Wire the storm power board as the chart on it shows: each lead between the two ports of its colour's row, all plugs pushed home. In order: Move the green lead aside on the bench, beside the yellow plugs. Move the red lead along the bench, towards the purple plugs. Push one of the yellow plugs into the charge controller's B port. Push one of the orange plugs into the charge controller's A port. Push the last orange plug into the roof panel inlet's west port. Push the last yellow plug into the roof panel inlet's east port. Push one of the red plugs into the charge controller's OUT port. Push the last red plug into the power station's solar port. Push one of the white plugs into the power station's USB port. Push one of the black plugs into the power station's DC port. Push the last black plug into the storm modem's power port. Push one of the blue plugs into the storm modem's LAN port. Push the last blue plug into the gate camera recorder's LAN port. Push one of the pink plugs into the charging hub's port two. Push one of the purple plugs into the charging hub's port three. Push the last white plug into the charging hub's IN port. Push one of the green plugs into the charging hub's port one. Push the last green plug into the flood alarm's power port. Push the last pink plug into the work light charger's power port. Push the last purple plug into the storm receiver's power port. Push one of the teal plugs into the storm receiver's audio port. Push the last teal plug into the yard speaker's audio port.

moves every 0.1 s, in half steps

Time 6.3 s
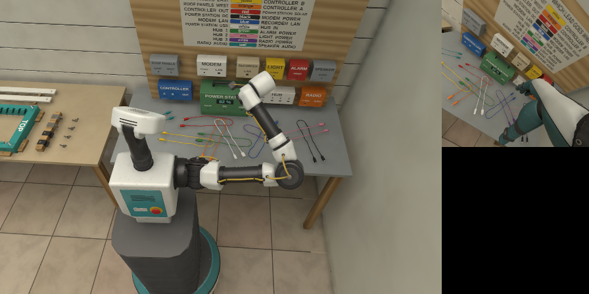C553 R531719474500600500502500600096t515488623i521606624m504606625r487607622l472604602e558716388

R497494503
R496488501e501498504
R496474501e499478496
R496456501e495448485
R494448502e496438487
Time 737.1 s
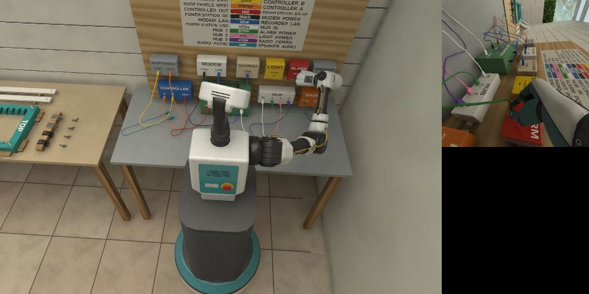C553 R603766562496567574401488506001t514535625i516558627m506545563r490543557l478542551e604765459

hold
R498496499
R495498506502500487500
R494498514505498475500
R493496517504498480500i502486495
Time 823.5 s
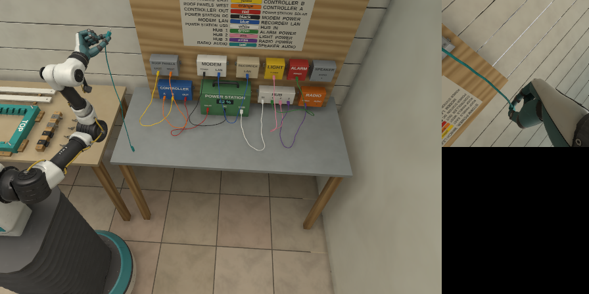C553 R391664503573489567432500573001t515535624i517558625m507545563r490542556l478542552e364742455

hold
hold
hold
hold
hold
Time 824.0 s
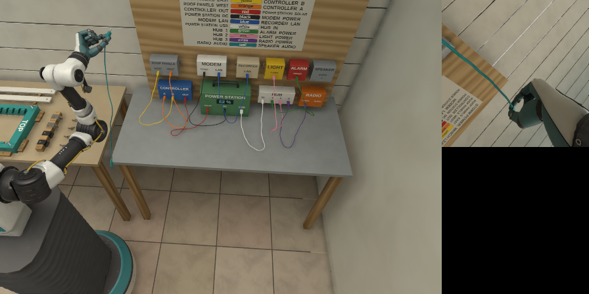C553 R391664503573489568432500573001t515535624i517558625m507545563r490542556l478542552e364742455

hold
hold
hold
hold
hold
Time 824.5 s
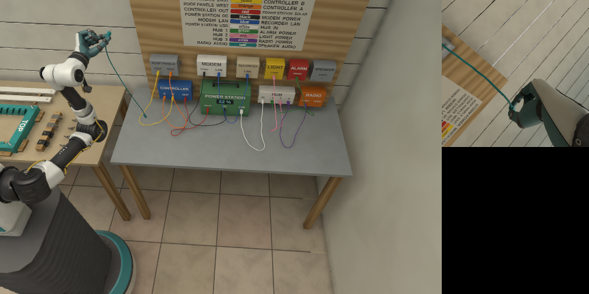C553 R391664503573489568432500573001t515535624i517558625m507545563r490542556l478542552e364742455

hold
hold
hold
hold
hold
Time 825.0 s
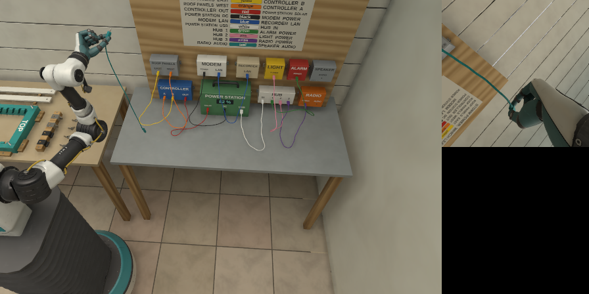C553 R391664503573489567432500573001t515535624i517558625m507545563r490542556l478542552e364742455

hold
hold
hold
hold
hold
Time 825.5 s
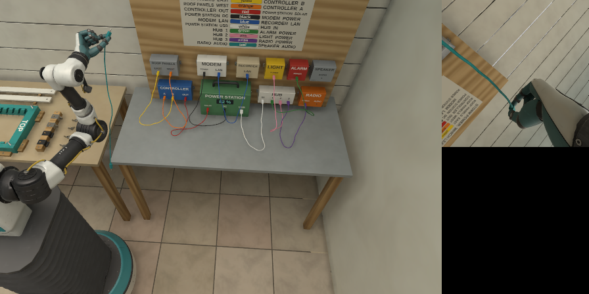C553 R391664503573489567432500573001t515535624i517558625m507545563r490542556l478542552e364742455

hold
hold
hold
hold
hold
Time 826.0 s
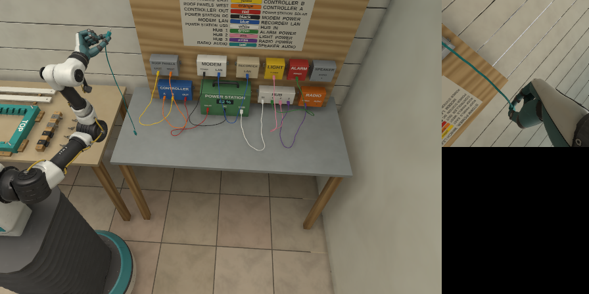C553 R391664503573489567432500573001t515535624i517558625m507545563r490542556l478542552e364742455

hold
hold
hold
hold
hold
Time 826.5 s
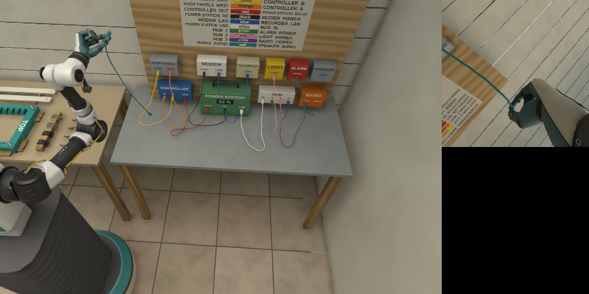C553 R391664503573489567432500573001t515535624i517558625m507545563r490542556l478542552e364742455

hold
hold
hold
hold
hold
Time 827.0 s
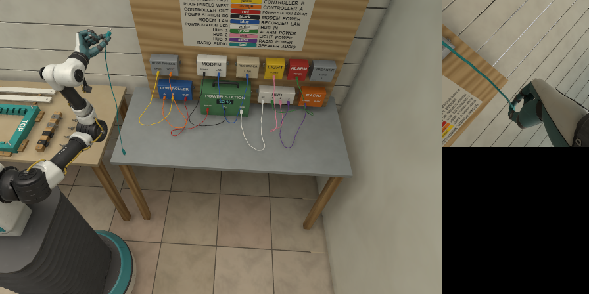C553 R391664503573489567432500573001t515535624i517558625m507545563r490542556l478542552e364742455

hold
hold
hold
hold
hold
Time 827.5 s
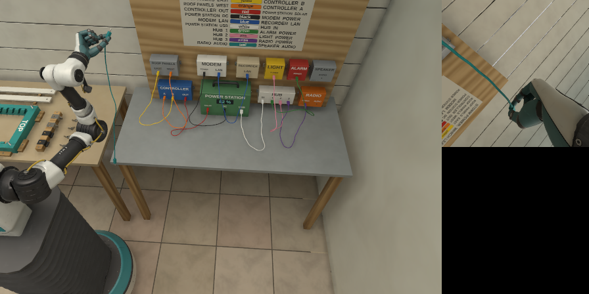C553 R391664503573489567432500573001t515535624i517558625m507545563r490542556l478542552e364742455

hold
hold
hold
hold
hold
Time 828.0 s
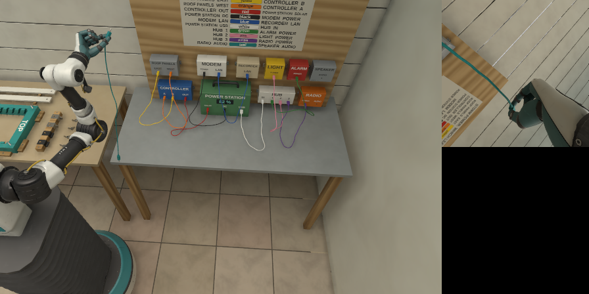C553 R391664503573489567432500573001t515535624i517558625m507545563r490542556l478542552e364742455

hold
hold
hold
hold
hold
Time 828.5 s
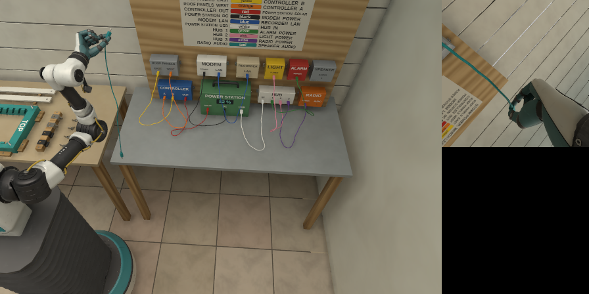C553 R391664503573489567432500573001t515535624i517558625m507545563r490542556l478542552e364742455

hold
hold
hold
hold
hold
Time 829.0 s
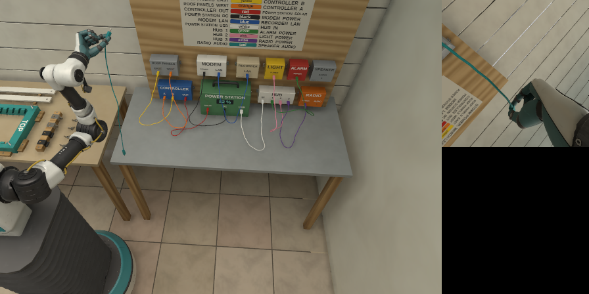C553 R391664503573489567432500573001t515535624i517558625m507545563r490542556l478542552e364742455

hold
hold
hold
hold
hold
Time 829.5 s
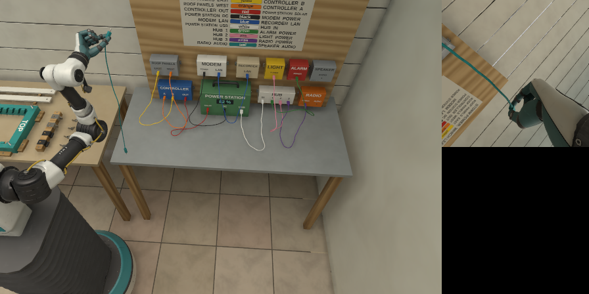C553 R391664503573489567432500573001t515535624i517558625m507545563r490542556l478542552e364742455

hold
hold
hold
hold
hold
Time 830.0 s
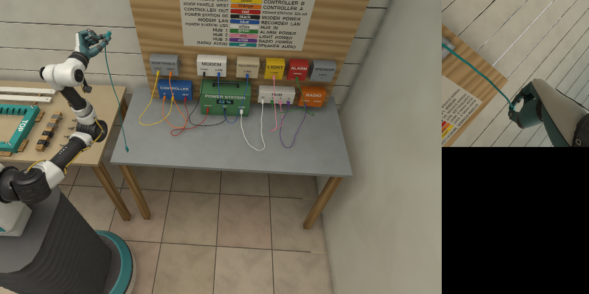C553 R391664503573489567432500573001t515535624i517558625m507545563r490542556l478542552e364742455

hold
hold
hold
R498510499
R498526499
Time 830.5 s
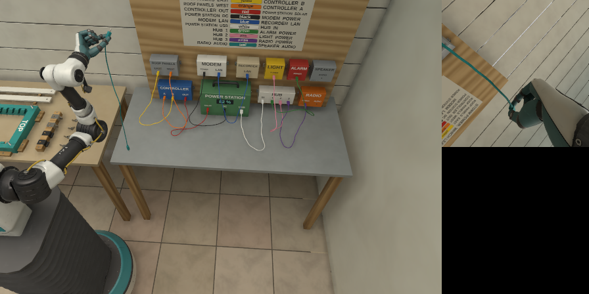C553 R391665503573489567432500573001t515535624i517558625m507545563r490542556l478542552e364743455

R499544496
R498550494
R496552495
R494548495
R494540495
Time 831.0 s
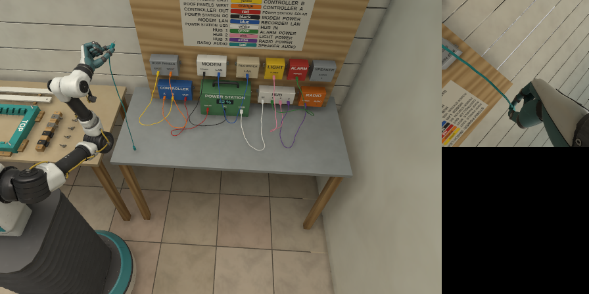C553 R391678502573489568432500573001t515535624i517558625m507545563r490542556l478542552e368756449

R494530495
R495516497
hold
hold
hold
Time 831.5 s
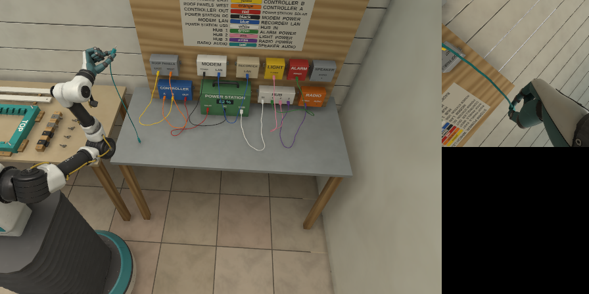C553 R391682502573489567432500573001t515535624i517558625m507545563r490542556l478542552e369761447

R497496497
hold
B500499500
B500497500
B500494500
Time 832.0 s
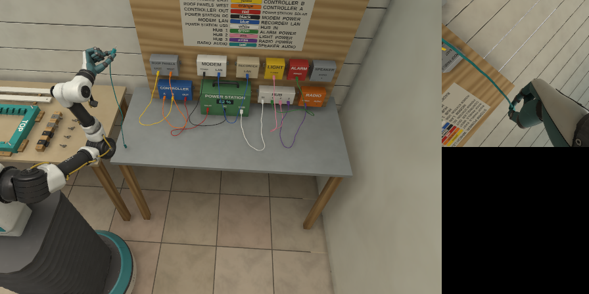C553 R391682502573489567432500573001t515535624i517558625m507545563r490542556l478542552e370761446

B500491500
B500487500
B500484500
B500482500
B500479500
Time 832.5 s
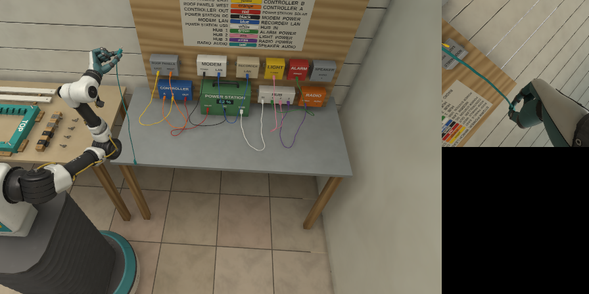C553 R398682502573489567432500573001t515535624i517558625m507545563r490542556l478542552e377761446

B500476500
B500473500
B500470500
B500467500
B501465499
